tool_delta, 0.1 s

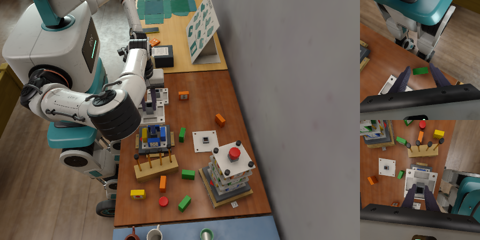R -125 687 593, 0 100 0, -100 0 -8, 28. L -269 872 892, -28 92 -27, -69 0 72, 65. Base. Camera 931, -1 79 61, 100 1 0

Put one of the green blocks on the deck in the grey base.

R500500506500500500492 L494500514501499500500 B500500500
